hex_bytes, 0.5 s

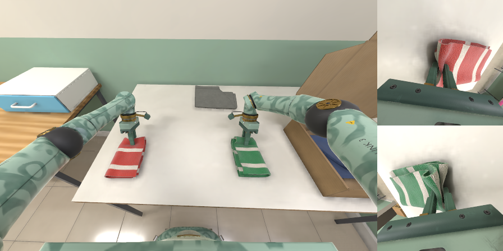R 291 545 365, 1 90 -44, 1 44 90, 18. L -286 545 366, -1 90 -44, -1 -44 -90, 14. Base. Head 0 49. Camera 565, 0 75 66, 100 0 0

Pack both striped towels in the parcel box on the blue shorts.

7FF7FC8008347FF801E227F68098047CD807802DF1800800800800800
